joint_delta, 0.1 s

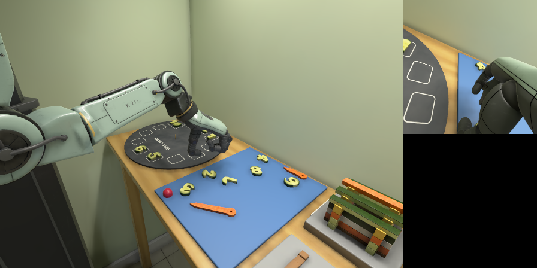R joints -75 -11 108 -27 -69 46, 256 376 911, 2 1 -100, 85 53 2, 32, tips 21 21 132, 21 92 133, 8 52 89, -13 48 80. Torso joints 827. Base. Camera 415 -185 1270, -28 85 -44, 95 32 0

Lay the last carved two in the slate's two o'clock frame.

R525457519485512526501t500500500i500500500m500500500r500500499
